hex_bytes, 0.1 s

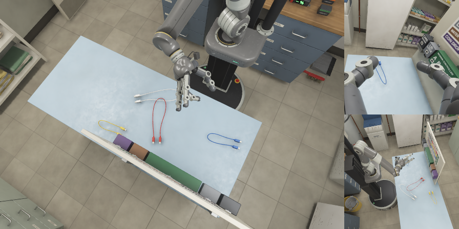R 87 767 338, 57 34 -75, -67 -33 -66, 75, tips 0 -59 176, 30 125 157, 0 39 169, -30 125 157. Base. Camera 1162, -6 95 31, 100 6 0

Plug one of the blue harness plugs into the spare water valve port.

77A7948FA8427CA80EA0280081E8038008008008007D5800800800800800800800
